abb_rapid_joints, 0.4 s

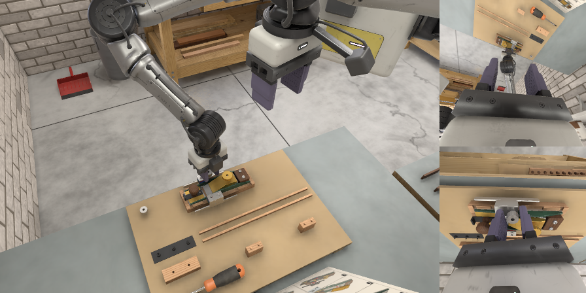R joints 82 38 -127 117 62 -57 -158, 376 -179 84, 1 1 -100, -92 38 0, 27. L joints 118 17 -95 101 116 -88 -29, 439 -1 502, 0 0 -100, 93 -36 0, 52. Torso joints 464. Base. Camera 807 115 808, -56 -33 -76, -52 86 0
T_ROB_R: MoveAbsJ [82.5,38.2,-126.7,117.4,61.8,-57.2,-157.9], vmax, fine, tool0;
T_ROB_R: g_MoveTo 26.7;
T_ROB_L: MoveAbsJ [117.8,17.4,-95.4,101.0,116.5,-88.5,-29.2], vmax, fine, tool0;
T_ROB_L: g_MoveTo 51.9;
Set_torso [464.4];
Set_base [0.0,0.0,0.0];

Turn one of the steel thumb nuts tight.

T_ROB_R: MoveAbsJ [83.3,37.8,-127.6,117.4,62.3,-56.5,-163.4], vmax, fine, tool0;
T_ROB_R: g_MoveTo 8.7;
Set_base [0.0,0.1,0.0];
